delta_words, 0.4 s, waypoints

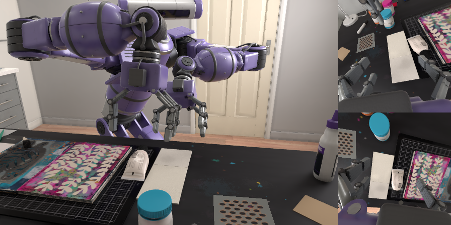R -72 240 524, -11 97 -22, -97 -6 23, 128. L 19 294 657, -12 61 -78, -97 8 21, 126. Camera 381, -1 34 94, 100 2 0

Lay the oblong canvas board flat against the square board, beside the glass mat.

R right 0 L right 35 up 38 away 32 open 2
